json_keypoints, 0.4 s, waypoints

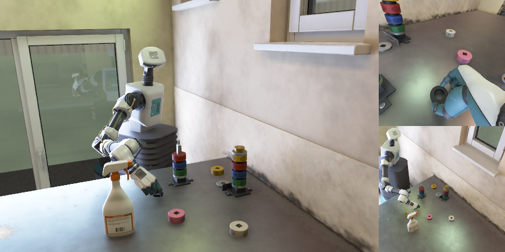R 568 -531 26, 11 45 -88, 97 -24 0, 26, tips 15 17 124, 15 72 125, 6 44 65, -10 41 57, -21 40 52. Base. Camera 1416 -1449 665, -57 78 -27, 81 58 -3
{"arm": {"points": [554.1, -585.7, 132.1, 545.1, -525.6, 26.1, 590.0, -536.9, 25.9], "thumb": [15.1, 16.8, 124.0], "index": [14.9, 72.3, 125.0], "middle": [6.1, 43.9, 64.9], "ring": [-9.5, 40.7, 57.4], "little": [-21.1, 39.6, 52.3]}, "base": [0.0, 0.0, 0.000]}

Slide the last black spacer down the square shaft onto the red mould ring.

{"arm": {"points": [556.7, -554.8, 213.8, 554.1, -497.1, 107.5, 585.0, -504.4, 107.5], "thumb": [15.1, 25.4, 123.0], "index": [15.8, 64.3, 123.7], "middle": [6.1, 44.9, 63.1], "ring": [-10.5, 41.6, 56.7], "little": [-21.1, 40.6, 51.5]}, "base": [0.1, -0.1, 0.000]}
